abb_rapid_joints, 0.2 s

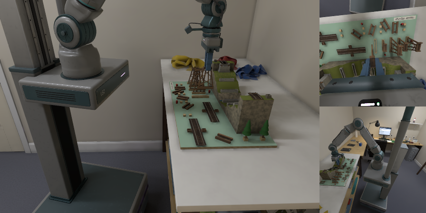R joints 5 35 30 105 -24 46 22, 534 152 156, 0 0 -100, -26 97 0, 14. Torso joints 554. Base. Camera 548 -745 440, -21 86 -47, 97 23 0
MoveAbsJ [4.8,35.0,29.9,105.3,-23.7,46.0,22.4], vmax, fine, tool0;
g_MoveTo 14.4;
Set_torso [554.0];
Set_base [0.0,0.0,0.0];

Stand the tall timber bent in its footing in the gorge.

MoveAbsJ [7.4,39.3,29.0,96.7,-23.8,50.3,16.7], vmax, fine, tool0;
g_MoveTo 12.2;
